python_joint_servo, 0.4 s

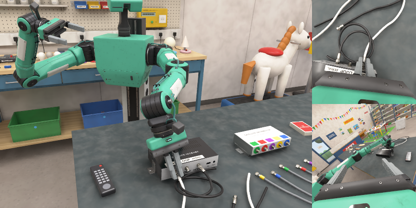R joints 74 26 -33 101 -72 66 2, 565 -14 377, 4 98 -19, 94 -10 -31, 110. L joints 91 24 -90 27 67 -78 38, 870 477 40, 24 38 -89, 57 -80 -19, 10. Torso joints 507. Camera 1406 547 492, -89 -23 -40, -25 97 1
right.servo_j([1.296, 0.461, -0.571, 1.764, -1.262, 1.145, 0.027])
right.gripper.move(0.110)
left.servo_j([1.589, 0.422, -1.571, 0.469, 1.162, -1.357, 0.667])
left.gripper.move(0.010)
torso.move(0.507)

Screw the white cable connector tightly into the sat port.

right.servo_j([1.294, 0.461, -0.572, 1.766, -1.262, 1.144, 0.026])
left.servo_j([1.503, 0.671, -1.339, 0.693, 1.491, -1.166, 0.672])
left.gripper.move(0.008)
torso.move(0.508)
